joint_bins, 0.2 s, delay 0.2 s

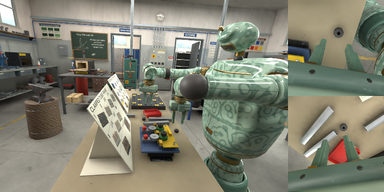R joints 92 45 -79 106 -134 120 135, 483 -207 986, 0 0 -100, 90 -44 0, 33. L joints 100 -1 -101 109 117 -97 46, 317 -63 921, 1 2 -100, -100 8 -1, 43. Torso joints 302. Base. Camera 590 623 1264, -9 -96 -27, -100 8 5

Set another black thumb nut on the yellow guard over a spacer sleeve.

128 128 128 128 128 128 128 76 127 127 128 127 127 128 128 99 128 128 128 128
